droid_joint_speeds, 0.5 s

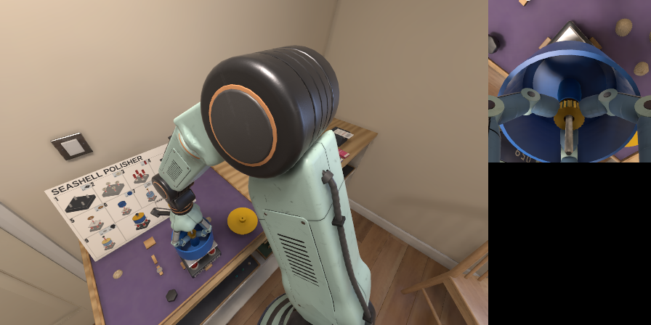R joints -12 14 122 -2 39 87, 382 79 999, -1 0 -100, 27 -96 0, 23, tips 0 -20 132, 16 10 132, -17 9 132. Torso joints 308. Base. Camera 35 154 1571, 58 -50 -64, -65 -76 0

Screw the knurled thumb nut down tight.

[0.00, 0.00, 0.00, 0.01, 0.00, 2.08, 0.95, 0.000, 0.000, 0.000, 0.000, 0.000, 0.000, 0.000, 0.000, 0.000, 0.000, 0.000, 0.000, 0.000]
